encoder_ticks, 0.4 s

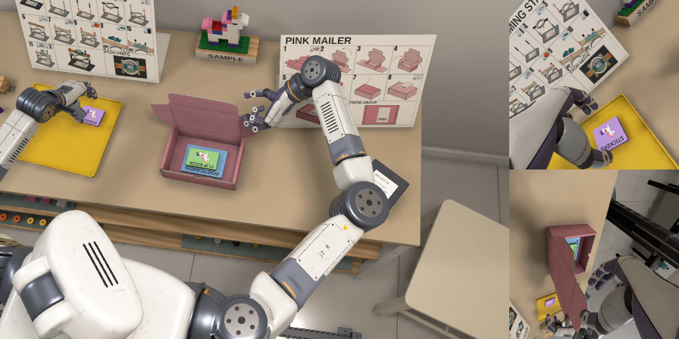R joints 74 34 -72 64 122 -92 159, 604 -111 261, 15 92 -37, -76 -13 -64, 40, tips 15 19 124, 23 74 125, 6 74 125, -10 40 66, -22 39 59. L joints 20 49 -22 93 43 -58 16, 583 379 89, 1 -1 -100, -100 6 -1, 69, tips 15 -5 124, 24 -89 126, 6 -89 125, -10 -40 66, -21 -39 59. Torso joints 753. Base. Camera 48 -254 1330, 34 8 -94, 23 -97 0
2894,2438,1232,2780,3432,1006,3854,40,15,19,124,23,74,125,6,74,125,-10,40,66,-22,39,59,2278,2609,1799,3109,2539,1383,2225,69,15,-5,124,24,-89,126,6,-89,125,-10,-40,66,-21,-39,59,753,0,0,2048

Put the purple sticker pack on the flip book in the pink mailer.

2894,2437,1232,2778,3432,1006,3854,40,15,19,124,24,74,125,6,74,125,-10,40,66,-21,39,59,2286,2610,1798,3082,2548,1399,2199,68,15,-4,124,24,-89,125,6,-89,125,-10,-40,66,-21,-40,59,753,0,0,2048
